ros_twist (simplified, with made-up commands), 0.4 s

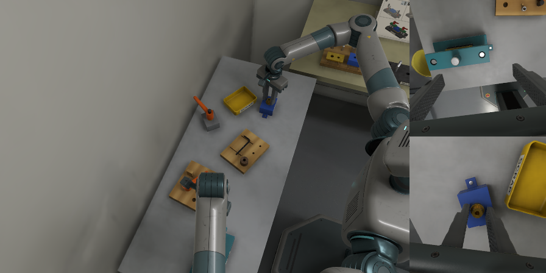R 517 -434 66, 0 0 -100, 91 -41 0, 31. L 507 222 282, 0 0 -100, 0 -100 0, 128. Camera 345 535 1370, 24 -46 -86, -93 -37 -6

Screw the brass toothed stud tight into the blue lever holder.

right_twist: {linear: {x: -0.001, y: 0.000, z: 0.001}, angular: {x: 0.00, y: -0.02, z: 2.09}}
right_gripper: {position: 0.031}
left_twist: {linear: {x: 0.000, y: -0.001, z: 0.000}, angular: {x: 0.00, y: 0.00, z: 0.00}}
left_gripper: {position: 0.128}
